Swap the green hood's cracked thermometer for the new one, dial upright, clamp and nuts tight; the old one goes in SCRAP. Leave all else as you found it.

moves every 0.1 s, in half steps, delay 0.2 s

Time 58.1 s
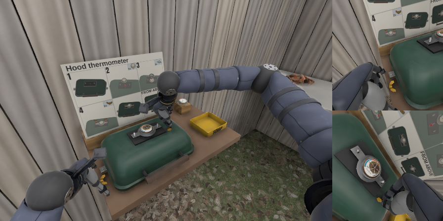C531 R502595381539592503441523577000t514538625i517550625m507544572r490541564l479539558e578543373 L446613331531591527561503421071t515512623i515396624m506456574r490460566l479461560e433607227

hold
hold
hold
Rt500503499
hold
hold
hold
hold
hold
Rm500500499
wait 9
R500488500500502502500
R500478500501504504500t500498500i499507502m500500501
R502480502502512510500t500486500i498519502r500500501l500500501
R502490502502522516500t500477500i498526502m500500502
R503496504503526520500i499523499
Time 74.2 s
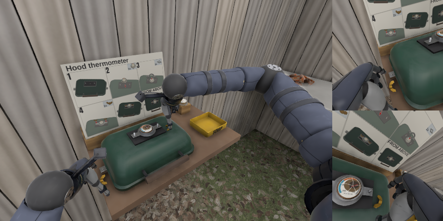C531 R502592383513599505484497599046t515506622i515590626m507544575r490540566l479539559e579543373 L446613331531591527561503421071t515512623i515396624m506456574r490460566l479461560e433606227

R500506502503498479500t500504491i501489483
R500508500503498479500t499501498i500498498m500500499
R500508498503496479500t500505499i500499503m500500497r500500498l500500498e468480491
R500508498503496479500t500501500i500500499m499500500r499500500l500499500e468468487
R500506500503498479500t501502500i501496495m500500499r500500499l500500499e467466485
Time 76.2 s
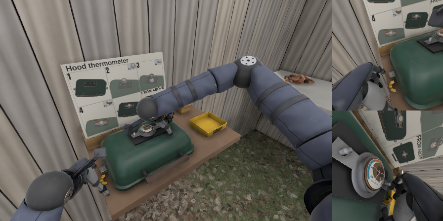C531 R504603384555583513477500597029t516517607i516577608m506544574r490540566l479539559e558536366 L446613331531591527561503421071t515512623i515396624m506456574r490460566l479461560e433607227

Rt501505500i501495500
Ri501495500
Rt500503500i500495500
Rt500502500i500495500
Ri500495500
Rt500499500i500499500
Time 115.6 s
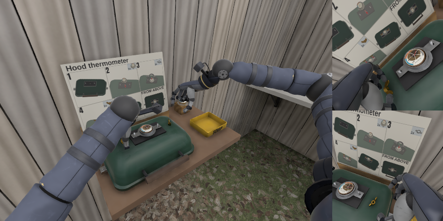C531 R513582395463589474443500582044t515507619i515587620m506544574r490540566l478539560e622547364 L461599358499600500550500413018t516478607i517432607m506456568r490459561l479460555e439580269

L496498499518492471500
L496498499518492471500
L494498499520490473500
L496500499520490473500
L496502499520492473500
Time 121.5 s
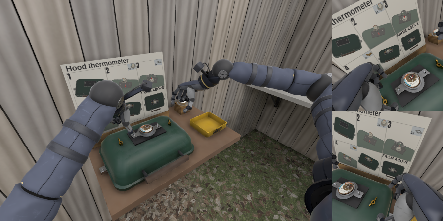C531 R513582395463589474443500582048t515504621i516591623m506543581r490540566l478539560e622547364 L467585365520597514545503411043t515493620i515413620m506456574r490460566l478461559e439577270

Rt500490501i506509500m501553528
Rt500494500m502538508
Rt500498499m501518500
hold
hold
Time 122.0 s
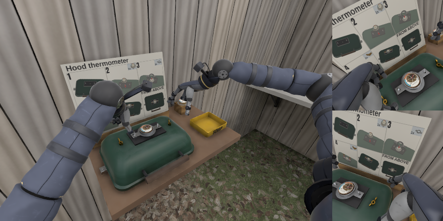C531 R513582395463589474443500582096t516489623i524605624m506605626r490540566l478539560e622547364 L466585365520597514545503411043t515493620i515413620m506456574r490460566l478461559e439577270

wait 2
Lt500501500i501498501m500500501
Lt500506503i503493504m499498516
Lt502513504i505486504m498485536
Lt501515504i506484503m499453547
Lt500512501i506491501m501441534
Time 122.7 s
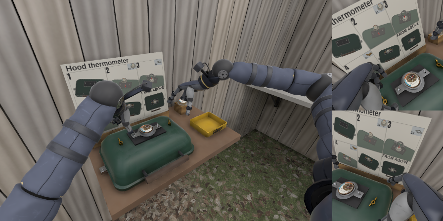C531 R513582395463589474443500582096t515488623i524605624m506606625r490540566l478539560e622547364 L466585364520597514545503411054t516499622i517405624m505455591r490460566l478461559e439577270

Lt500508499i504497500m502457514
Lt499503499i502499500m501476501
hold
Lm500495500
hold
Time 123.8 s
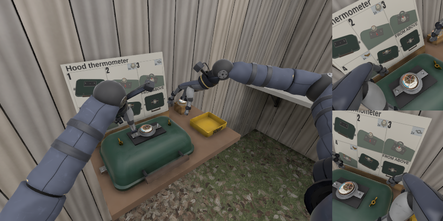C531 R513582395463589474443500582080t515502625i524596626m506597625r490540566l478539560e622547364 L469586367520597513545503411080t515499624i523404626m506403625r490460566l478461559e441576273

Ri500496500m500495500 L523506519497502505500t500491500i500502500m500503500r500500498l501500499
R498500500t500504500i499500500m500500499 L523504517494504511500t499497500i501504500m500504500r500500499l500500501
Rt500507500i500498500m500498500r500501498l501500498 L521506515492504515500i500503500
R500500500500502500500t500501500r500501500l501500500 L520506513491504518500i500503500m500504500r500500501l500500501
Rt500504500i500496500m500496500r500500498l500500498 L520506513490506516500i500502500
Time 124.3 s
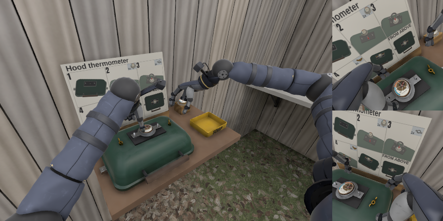C531 R513582395463589474443500582067t515507625i523588625m506590625r490540566l478539560e622547364 L476587372515598510543503410063t515490624i524412626m506411625r490460565l479461559e447573279

Rt500496500i500499500m500498500r500500501l500500501 L520508513490506516500e522464523
L518508511490504516500e517456518
L511504506494502511500
Ri500501500
R500500500
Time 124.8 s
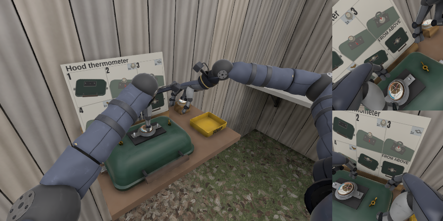C531 R513582395463589475444500583064t515507625i524586626m506587625r490540566l479539560e622547364 L480589376501600500539500408063t515492624i524414626m506414625r490460566l479461560e453565284

hold
L500502500
L504522499e493504493
L504542499e488504490
L500538500e491500493
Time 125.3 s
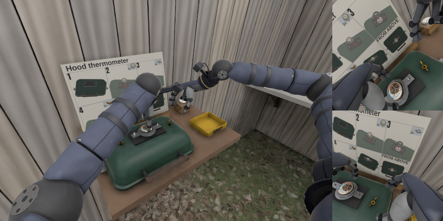C531 R513583395463589475444500583065t515507625i524587626m506587625r490541566l479539560e622547364 L481591376500600500538500408063t515492624i524414626m506414625r490460566l479461560e452565284

L498522500e493494495
Re502490498 L500508500
hold
hold
Lt500496500i500503500m500504500
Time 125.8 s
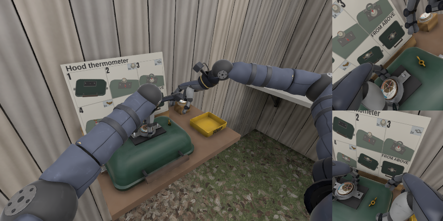C531 R513582395462589475444500583065t515507625i524587626m506587625r490541566l479539560e622546364 L481597376500600500538500408063t515492624i524414626m506414625r490460566l479461560e451565283

L500500500500502500500t500495500i500499500m500505500
Lt500495500
Lt500501500m500505500
Lm500505500
Lt501496500i500501500m500502500
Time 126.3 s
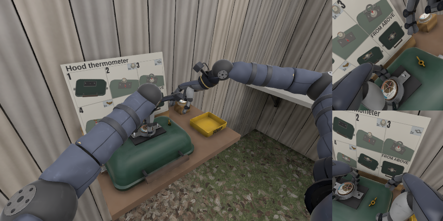C531 R513582395462589475444500583065t515507625i524587626m506587625r490541566l479539560e622546364 L481597376500600500538500407059t515489624i524414626m506417625r490460566l479461560e451565283

Lt501487499i500505500m500505499r500500498l500500498
Lt501479498i499509500m500508499r500500497l501500497
Lt501479497i499509499m500510498
Lt501479497i499508499m500514497r500500497l501499497
Lm500516497r500500497
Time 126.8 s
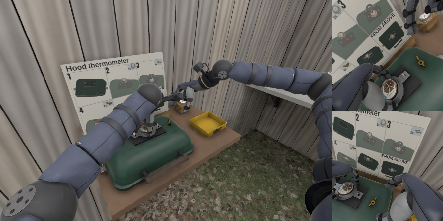C531 R513582395463589475444500583065t515507625i524587626m506587625r490541566l479539560e622546364 L481597375500600500538501407053t515486624i523419625m506416626r490460563l479461557e451565283

Ll500500498
Lr500500497l500500498
hold
L500500500t501479497r500499497l500499498
L500496500
L500494500
L500490500r499499498l500499498
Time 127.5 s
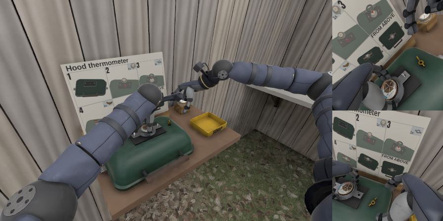C531 R513582395463589475444500583065t515507625i524587626m506587625r490541566l479539560e622546364 L481597376500600500538500407053t515486624i523420625m506417626r490459558l479459553e451565283

L500486500
L500484500e498482498
L500482500e496472499
L500478500m500515496r500498499e497476496
L500474498e500478500
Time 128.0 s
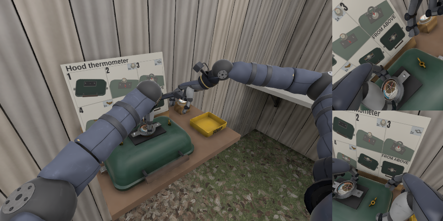C531 R513582395463589475444500583065t515507625i524587626m506587625r490541566l479539560e622546364 L481593376500600500538500407053t515486625i523420625m506417626r490458556l478458551e451561283

L500472498e502482502
L500468500e502472500
L498470498502502500500e497474496
L482478489508512497500
R495500495 L466496475515522496500
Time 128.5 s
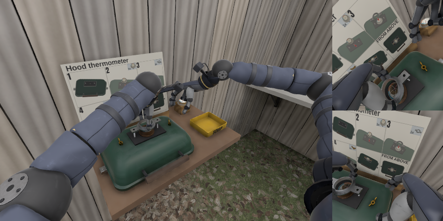C531 R513582395463589475444500583065t515507625i524587626m506587625r490541566l479539560e622546364 L481587376500600500537500407053t515486625i523420625m506417626r490457556l478458551e451554283

R466502479 L455502471519528495500
R438508463 L453504469519530495500
R424510457 L455504471519528495500
R424510457 L455504473519528495500
R428510457e434472516 L457504472519530495500
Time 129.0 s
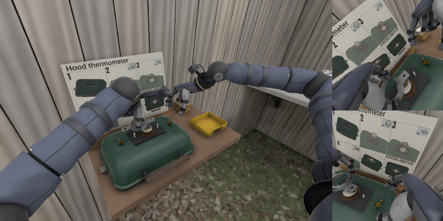C531 R504584390463589475444500583065t515507625i524587626m506587625r490541566l479539560e614543367 L471586370505599515517514402052t515486625i523420625m506417626r490457556l478458551e435563268

R428510455 L457502472520530497500
R426510455 L457504472520528497500
R431510458 L455506473517528495500
R458504476 L455504473517528495500
R487502492 L460502476517526495500e487528455
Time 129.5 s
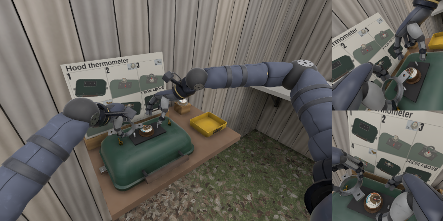C531 R484586378463589475444500583065t515507625i524587626m506587625r490541566l479539560e596538371 L460587363514594530491531405052t515486625i523420625m506417626r490457556l478458551e426573251

L477500485512518498500e494518475
R504498499500498502500 L493500495e499508492
L500500500e500500498
R500500500500500500500 Le500500498
hold
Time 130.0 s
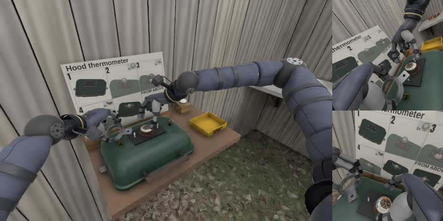C531 R481587376462589475444500583065t515507625i524587626m506587625r490541566l479539560e594538371 L453587359522591537477541412052t515486625i523420625m506417626r490457556l478458551e425577246

R500502498
R500520500
R502540500
R502542500e496510503
R500532500
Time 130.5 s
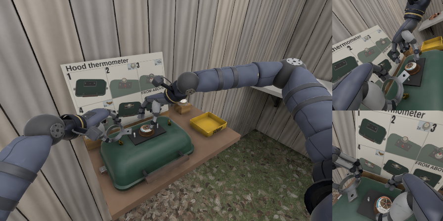C531 R481590376463589475444500583065t515507625i524587626m506587625r490541566l479539560e594540371 L453587359522591536477541412052t515486625i523420625m506417626r490457556l478458551e425577246

R500520498
R500514500
R500508500 Li500505500
hold
hold
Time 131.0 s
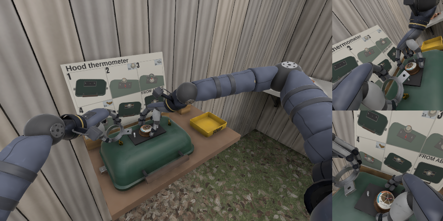C531 R481597376462589475444500583065t515507625i524587626m506587625r490541566l479539560e593541372 L453587359522591536477541412052t515486625i523420625m506417626r490457556l478458551e425577246

Rt500503500i500496500m500496500
Rt500504500m500495500
Rt500504500i500496500m500495500
Rt500504500i500495500m500495500
Rt500504500i500495500m500495500
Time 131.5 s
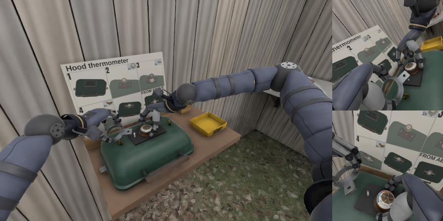C531 R481597376462589475444500583059t515509625i524583626m506583625r490541566l479539560e593541372 L453587359522591536477541412052t515486625i524420626m506417626r490457556l478458551e425577246

Rt500504500i500495500m500495500
Rt500504500i500495500m500495500
Rt500504500i500495500m500495500
R502500500t500504500i500495500m500499500
Rt499499500i500494500
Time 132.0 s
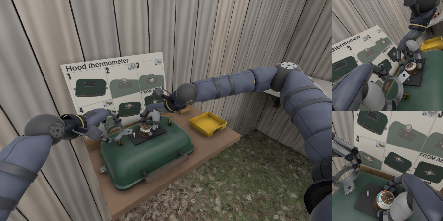C531 R481597376462589475444500583048t516514625i524576626m506578626r490541566l479539560e593541372 L453587359522591536477541412052t515486625i524420626m506417626r490457556l478458551e425577246

Rt500502499i500498499m500497499
Rt500508499i499496499m500494499r500500498l500500498
Rt501515498i499494499m500492498r500500497
Rt501515498i499493499l501500497
Rt501515498i499492499m499491498r500500497
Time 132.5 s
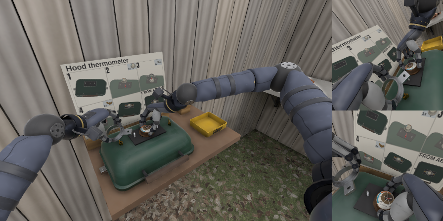C531 R481597376462589475444500583045t515515624i524574625m507577626r490541565l479539559e593541372 L453587359522591536477541412052t515486625i524420626m506417626r490457556l478458551e425577246

Rm499490498r500500497l501501498
Rl500500498
Rr500500497l500500498
hold
R500498500r500500497l500501498
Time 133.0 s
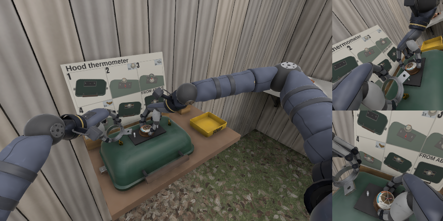C531 R481597376462589475444499583044t515516624i523573626m506577626r491540560l479540554e593541372 L453587359522591536477541412052t515486625i524420626m506417626r490457556l478458551e425577246

R500484500
R502466498
R502446498r499501498l500501498
R502432498
R504416499e506464489
R515412504504498497500r500502499
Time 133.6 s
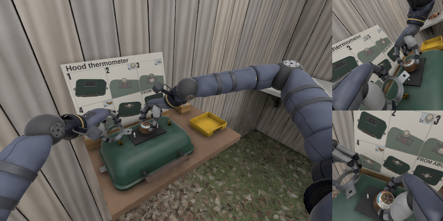C531 R481589376462589475444500583044t515516624i523573626m506577626r490541557l479541552e594538371 L453587360522591536477541412052t515486625i524420626m506417626r490457556l478458551e425577246

R544442520512492488500m500494498
R573480537519488481500
R588502547525486478500
R594510546527484478500e563510486
R594510544527484478500
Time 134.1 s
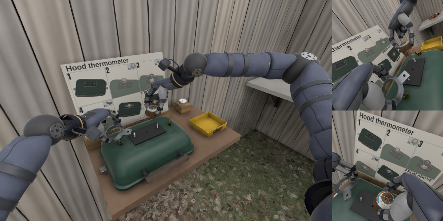C531 R492575382472595483439497579043t515516624i523573626m506574625r490543556l478541551e604535368 L453587359522591536477541412052t515486625i524420626m506417626r490457556l478458551e425577246

R592510544525484478500
R590514545525484476500
R590518545527484476500
R583526542527484476500
R576532535527484478500e546526481
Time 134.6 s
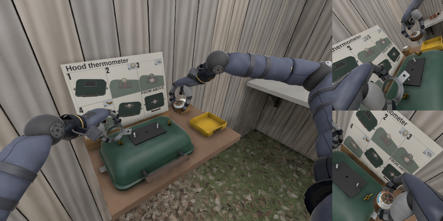C531 R518579395494600504426493567043t515516624i523573626m506574625r490543556l478541551e620541364 L453587359522591536477541412052t515486625i524420626m506417626r490457556l478458551e425577246

R570536532527484478500
R565538530527484478500
R563546529525486476500
R561548529525486476500
R561548527527484478500
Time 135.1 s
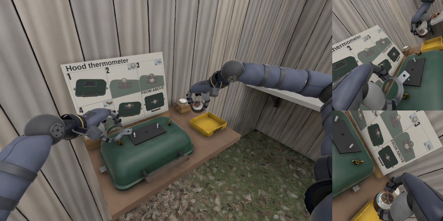C531 R539588406512595529416494554043t515516624i523573626m506574625r490543556l478541551e632550359 L453587359522591536477541412052t515486625i524420626m506417626r490457556l478458551e425577246

R557546526525486478500
R535528515514492486500
R511510504505496495500
Rt500514498m500495499
hold
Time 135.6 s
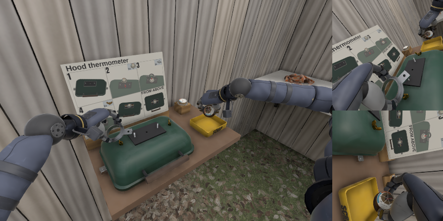C531 R552598413523585548410500543043t516516624i523573626m506574625r490543556l478541551e638556354 L453587359521591536477541412052t515486625i524420626m506417626r490457556l478458551e425577246

R502504500
R505536503
R505568505
R503576504 Lt500479496m500516495
R500566500
